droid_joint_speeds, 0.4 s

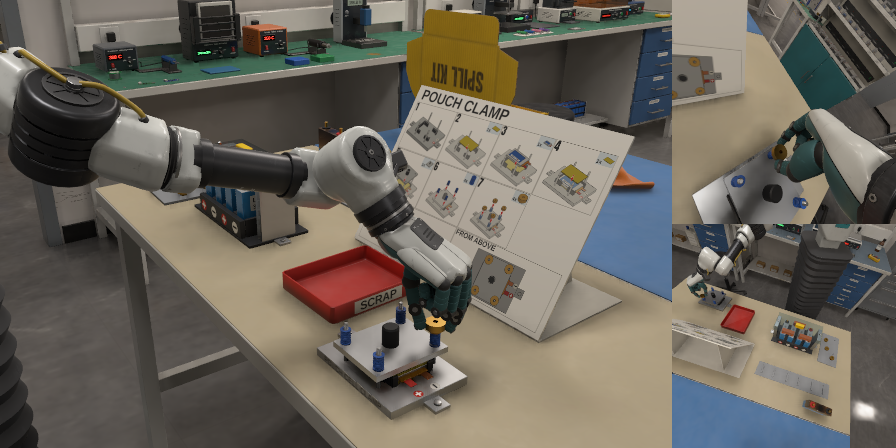R joints -3 63 57 33 -54 69, 275 -805 75, 0 0 -100, 12 -99 0, 10, tips 10 29 125, 19 63 126, 6 44 70, -10 41 62, -22 41 57. Torso joints 415. Base. Camera -400 -1070 514, 79 47 -40, 51 -86 -1

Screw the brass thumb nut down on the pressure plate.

[0.00, 0.00, 0.00, 0.00, 0.00, 0.00, 0.84, -0.005, -0.036, 0.005, -0.008, 0.036, 0.006, 0.000, 0.000, 0.000, 0.000, 0.000, 0.000, 0.000, 0.000, 0.000, 0.000, 0.000, 0.000, 0.000]
